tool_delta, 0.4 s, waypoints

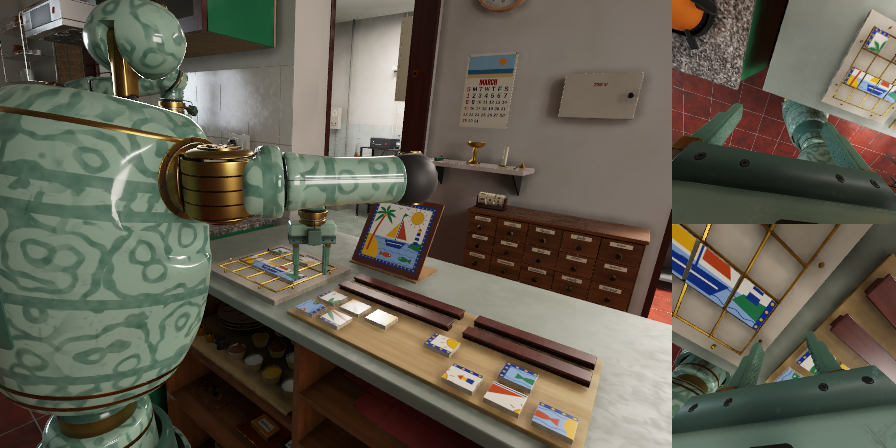R -44 351 872, 0 100 0, 98 0 21, 59. L -454 118 1090, 0 100 0, 85 0 -53, 110. Base. Camera 413, 1 26 97, 100 -6 0

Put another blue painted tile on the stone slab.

R451534504500500574500 L500500500500500500500
